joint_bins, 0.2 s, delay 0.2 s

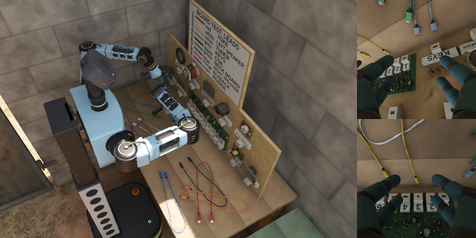R joints 87 3 -97 97 64 -85 7, 435 80 132, 38 0 -93, 1 100 0, 44, tips 18 -31 131, 19 30 131, -19 31 131, -19 -30 131. L joints 70 82 -70 124 82 -64 -77, 472 275 196, 41 -24 -88, 50 87 0, 65, tips 19 41 131, 19 -40 131, -19 -41 131, -19 41 131. Torso joints 705. Base. Camera -48 -882 1318, 31 59 -75, 88 -47 0

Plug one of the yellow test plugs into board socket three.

127 128 119 130 111 134 132 76 128 125 127 128 129 127 128 129 127 128 127 127 128 128 128 128 128 128 128 150 128 128 128 128 128 128 128 128 128 128 128 128 128 128 128 128
